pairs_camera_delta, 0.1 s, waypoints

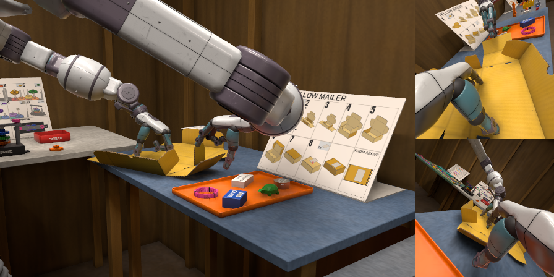R 16 45 1281, -39 82 42, -74 -55 39, 68, tips 22 -2 153, 21 118 155, 8 55 93. L -188 70 1472, -2 100 5, -99 -3 17, 80, tips 24 12 151, 22 -122 155, 9 -54 93. Base. Camera 362, 0 -98 -19

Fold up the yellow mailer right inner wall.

R: position x=+2 y=+1 z=+1 rotation rx=-0.2 ry=+0.0 rz=-0.1 grip=-1 thumb thumb_x=+0 thumb_y=+0 thumb_z=+0 index index_x=+0 index_y=+0 index_z=+0 middle middle_x=+0 middle_y=+0 middle_z=+0 | L: position x=-5 y=+18 z=+1 rotation rx=-0.4 ry=-0.5 rz=+1.5 grip=-15 thumb thumb_x=+3 thumb_y=-3 thumb_z=+1 index index_x=+0 index_y=+8 index_z=+1 middle middle_x=+0 middle_y=+0 middle_z=+0 | base forward=+0 left=+0 turn_left=+0.0
